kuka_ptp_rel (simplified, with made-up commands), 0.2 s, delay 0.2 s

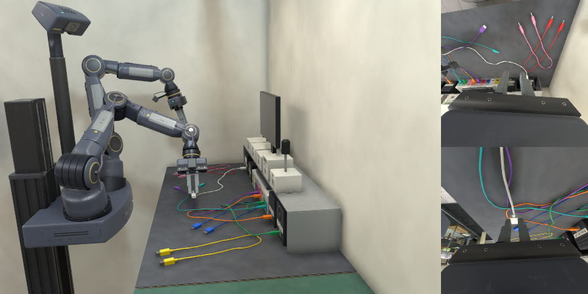R joints -76 77 -73 96 24 66 93, 429 -87 75, 1 -52 -86, 100 2 0, 15. L joints 52 -10 41 102 -6 65 -23, 398 311 274, 30 -7 -95, 20 98 0, 24. Torso joints 455. Base. Camera 447 -1372 521, 7 97 -22, 100 -8 -4

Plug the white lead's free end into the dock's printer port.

R: PTP_REL {A1 0.25, A2 -0.60, A3 2.09, A4 -3.79, A5 -2.24, A6 -3.17, A7 -6.04}
R: GRIP(0.0)
